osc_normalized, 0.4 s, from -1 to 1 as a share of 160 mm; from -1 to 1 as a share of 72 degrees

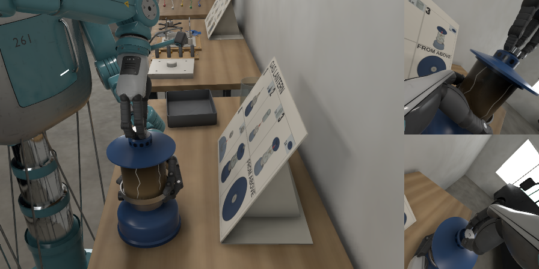R 464 -114 246, 1 0 -100, 30 -95 0, 18, tips 16 31 124, 23 64 125, 5 64 124. L 463 -117 107, 1 -97 -26, -100 -1 0, 95, tips 16 11 123, 23 -103 124, 3 -96 126. Base. Camera 858 -667 608, -37 79 -49, 91 42 -2

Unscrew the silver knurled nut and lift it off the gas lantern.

[0.000, 0.000, 0.000, -0.002, 0.002, 0.166, 0.94, 0.002, 0.008, -0.001, -0.001, -0.011, -0.003, 0.000, -0.008, -0.002, 0.000, 0.000, 0.000, 0.000, 0.000, 0.000, -0.66, 0.000, 0.000, 0.000, 0.000, 0.000, 0.000, 0.010, -0.001, -0.003, 0.000, 0.000, 0.000]
